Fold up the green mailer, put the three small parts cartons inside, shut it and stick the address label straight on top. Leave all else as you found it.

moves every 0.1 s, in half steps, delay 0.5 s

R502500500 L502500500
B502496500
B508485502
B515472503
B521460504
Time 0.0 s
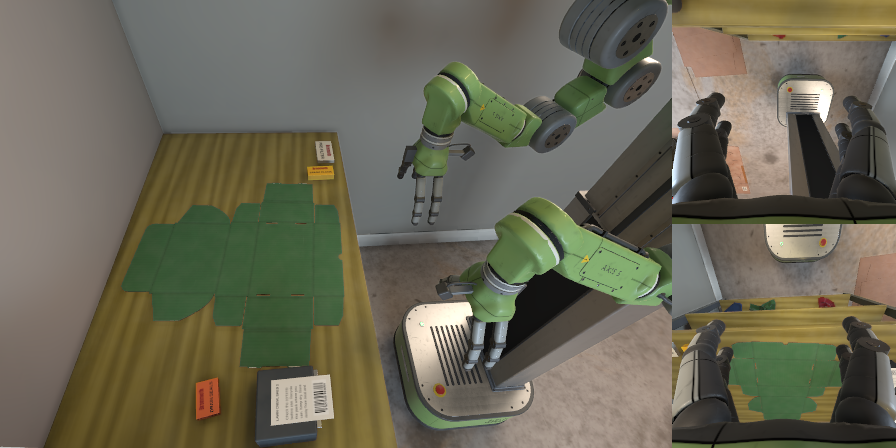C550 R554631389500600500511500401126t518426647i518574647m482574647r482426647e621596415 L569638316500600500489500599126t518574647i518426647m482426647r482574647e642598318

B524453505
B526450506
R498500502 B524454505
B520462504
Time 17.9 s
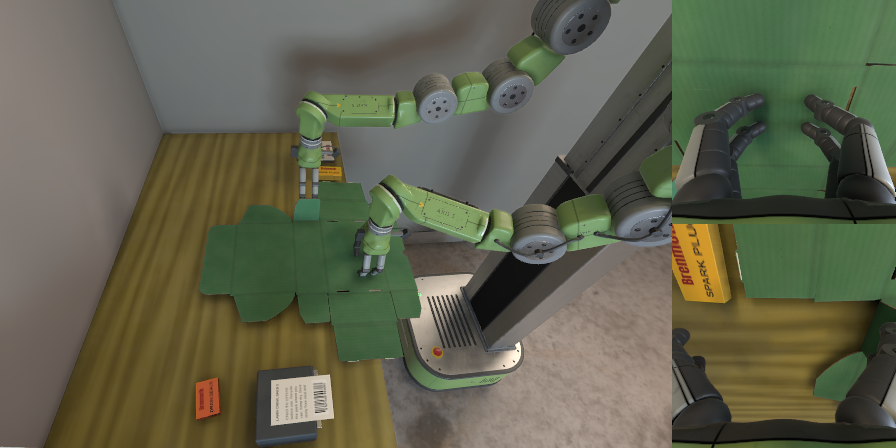C550 R486678442496600499514500401126t518399627i518601629m482602629r482400630e563600446 L532686378495600499514500401044t519530647i518470647m482470647r482530647e609624361

R504532468m500501499 Lm500496501
R502530478m500499501 Li500496502
R500518488i500503498
Lt500501500r500504501
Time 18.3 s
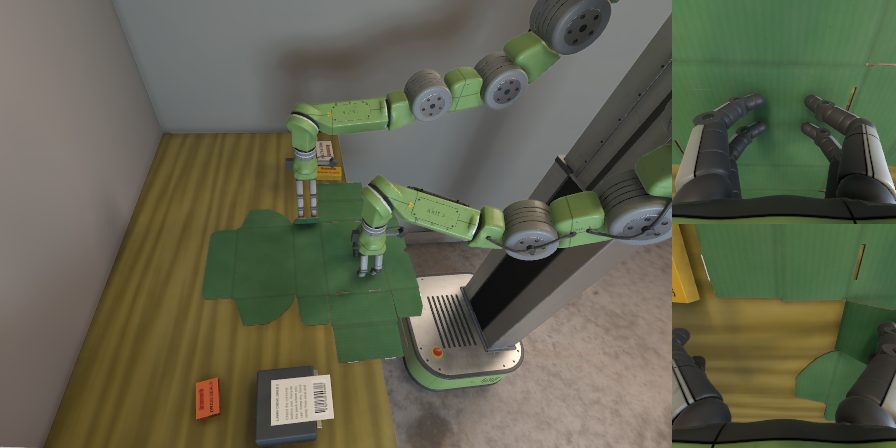C550 R487680431500600500514500401126t518399627i518601630m482603628r482400630e561599441 L532686378499600500514500401044t519530646i518470646m482470647r482530646e607624361

Ri500503498 Lm500495500
hold
Ri500499500 Li500495502m500495501
hold
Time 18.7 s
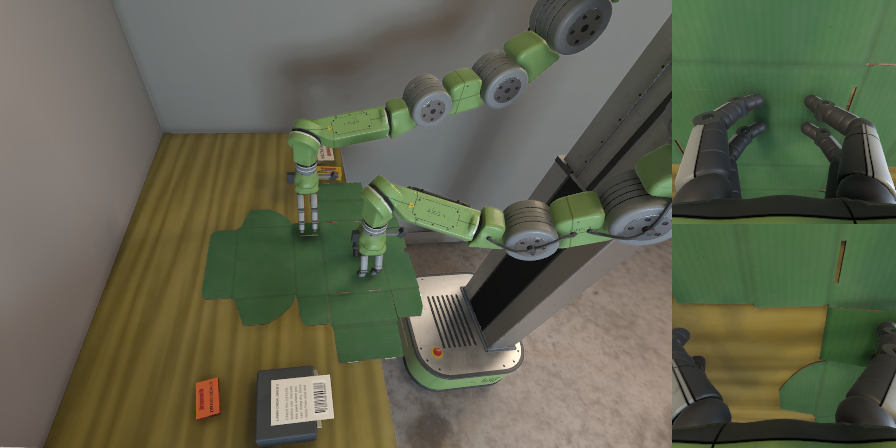C550 R488686425500600500514500401126t518399627i518600630m482604628r482400630e560600439 L532686378499600500514500401044t519530646i518470646m482470647r482530646e607624361

Lr500504502
Ri500501499 Lm500498501
L506522499498500498500
Ri500503498
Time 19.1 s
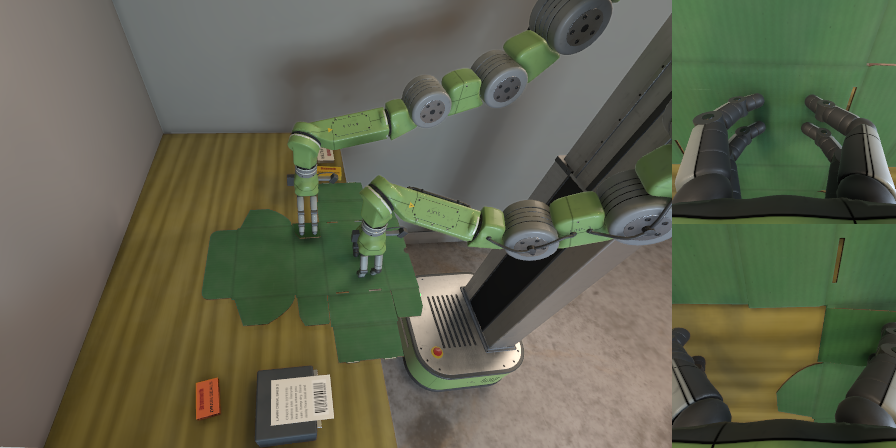C550 R488687425500600500514500401126t518399627i518604628m482603628r482400630e560600439 L532686378499600500514501401045t519530646i518470646m482468646r482530646e607624361

Lm500499501
R500502502 Li500494502r500505502
L507522497
Lm500499501
Ri500499501
Li500493502m500500501
R498486512m500499501
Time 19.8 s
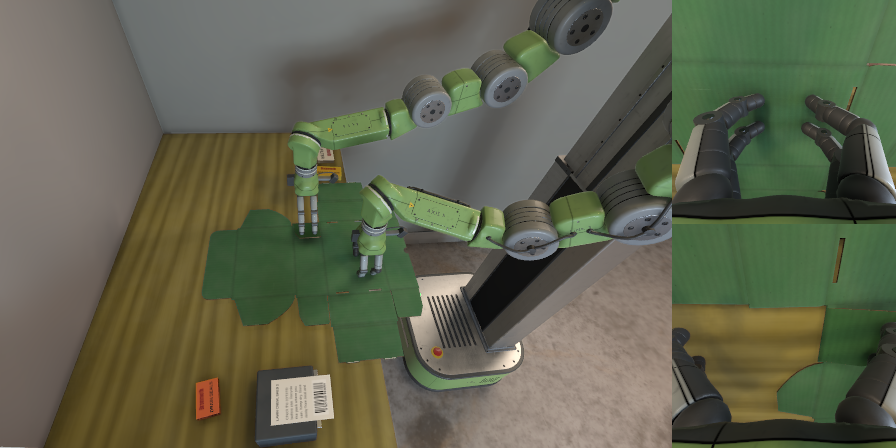C550 R488687425500600500514500401126t518399627i518603628m482603628r482400630e560600439 L532686378499600500514501401045t519531646i518470646m482468647r482530646e607624361

R494464529e501486515 Le500506500
R491458545
R491470555 Lm500501500
R492488562500500498500 L507512497
R492500560e494504527 L507498497i500492501
R519502545500504500500m500500499e528540522 L495486497m500501500r500506502
